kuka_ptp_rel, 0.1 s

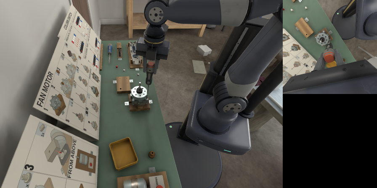R joints 79 6 90 -1 84 91, 122 -332 258, -1 -1 -100, -17 99 0, 30. Torso joints 443. Base. Camera 592 -210 652, -63 -20 -75, -36 93 5

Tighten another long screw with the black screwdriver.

PTP_REL {A1 0.38, A2 -0.08, A3 0.08, A4 0.38, A5 -0.22, A6 5.82}
GRIP(21.4)
